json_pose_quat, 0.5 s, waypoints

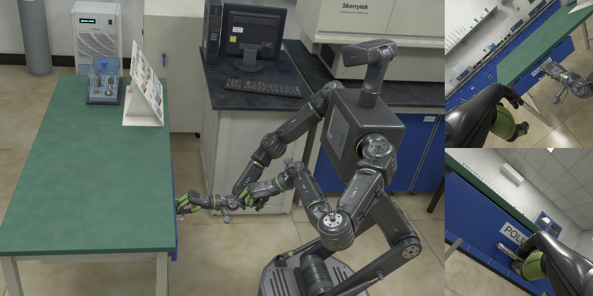R 655 -53 693, 82 1 -57, 57 1 82, 0, tips 15 40 123, 23 48 123, 6 45 122, -10 43 56, -22 41 51. L 407 123 866, 19 -3 -98, -97 12 -19, 35, tips 14 -22 124, 23 -72 125, 7 -71 125, -10 -40 66, -21 -39 60. Base. Camera 757 1335 1918, -15 -82 -55, -99 12 9
{"right": {"position": [0.655, -0.053, 0.693], "rotation": [0.326, 0.623, 0.631, 0.329], "gripper": 0.000, "thumb": [0.015, 0.040, 0.123], "index": [0.023, 0.048, 0.123], "middle": [0.006, 0.045, 0.122], "ring": [-0.010, 0.043, 0.056], "little": [-0.022, 0.041, 0.051]}, "left": {"position": [0.407, 0.123, 0.866], "rotation": [0.060, -0.660, 0.746, -0.073], "gripper": 0.035, "thumb": [0.014, -0.022, 0.124], "index": [0.023, -0.072, 0.125], "middle": [0.007, -0.071, 0.125], "ring": [-0.010, -0.040, 0.066], "little": [-0.021, -0.039, 0.060]}, "base": [0.000, 0.000, 0.000]}

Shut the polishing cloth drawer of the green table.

{"right": {"position": [0.667, -0.054, 0.694], "rotation": [0.325, 0.624, 0.631, 0.327], "thumb": [0.017, 0.062, 0.114], "index": [0.021, 0.041, 0.120], "middle": [0.005, 0.040, 0.119], "little": [-0.021, 0.041, 0.051]}, "left": {"position": [0.407, 0.122, 0.866], "rotation": [0.060, -0.660, 0.746, -0.072], "thumb": [0.015, -0.022, 0.124], "index": [0.023, -0.071, 0.125], "middle": [0.007, -0.072, 0.125], "ring": [-0.010, -0.040, 0.065]}}
